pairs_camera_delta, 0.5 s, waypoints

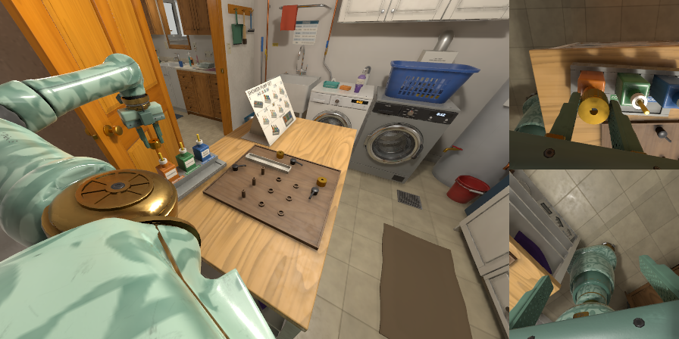R 354 162 161, 0 78 63, 57 52 -64, 110. L -349 -96 589, 0 78 63, 70 -44 56, 35. Base. Head 55 39. Camera 488, 0 -78 -63

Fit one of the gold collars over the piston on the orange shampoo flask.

R: position x=+0 y=+0 z=+0 | L: position x=+14 y=+18 z=-7 rotation rx=+0.5 ry=-0.4 rz=+0.3 grip=-3 | base forward=+0 left=+0 turn_left=+0.0
